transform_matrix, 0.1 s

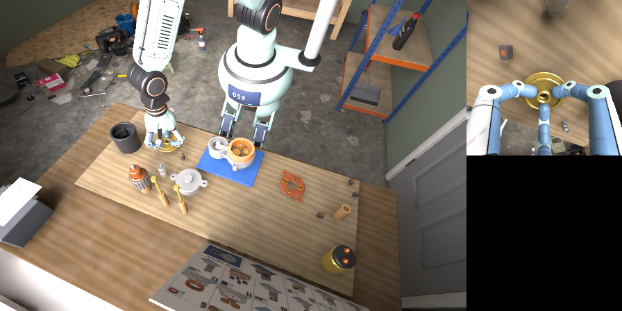R 410 -149 823, 1 0 -100, 1 -100 0, 26, tips 0 -21 132, 18 10 132, -18 10 132. Base. Camera 782 206 1438, -54 -17 -82, -36 93 4
matrix: 1.000 0.009 0.006 0.410 0.009 -1.000 0.002 -0.149 0.006 -0.002 -1.000 0.823; gripper: 0.026; thumb: 0.000 -0.021 0.132; index: 0.018 0.010 0.132; middle: -0.018 0.010 0.132
base: 0.000 0.000 0.000

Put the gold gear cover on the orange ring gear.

matrix: 1.000 0.009 0.005 0.410 0.009 -1.000 0.002 -0.149 0.005 -0.002 -1.000 0.821; gripper: 0.020; thumb: 0.000 -0.016 0.132; index: 0.014 0.008 0.132; middle: -0.014 0.008 0.132
